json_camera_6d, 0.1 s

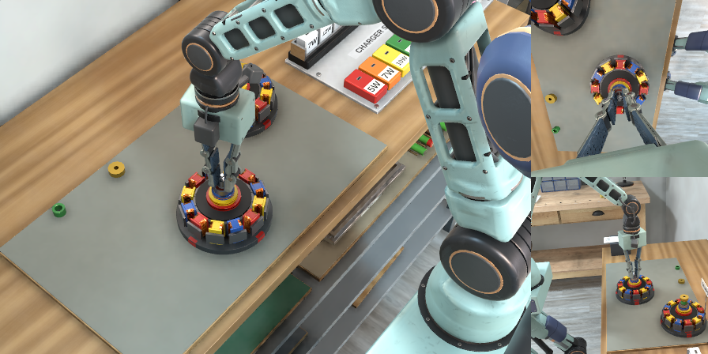R -70 -1 1282, 0 64 77, 92 30 -24, 15. Base. Camera 1106, 0 -64 -77
{"arm": {"position": [-0.070, -0.001, 1.282], "rotation": [0.384, -0.711, 0.589, 0.923, 0.299, -0.241], "gripper": 0.015}, "base": [0.000, 0.000, 0.000]}

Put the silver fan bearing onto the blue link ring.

{"arm": {"position": [-0.069, 0.006, 1.291], "rotation": [0.384, -0.708, 0.592, 0.923, 0.295, -0.245], "gripper": 0.015}, "base": [0.000, 0.000, 0.000]}
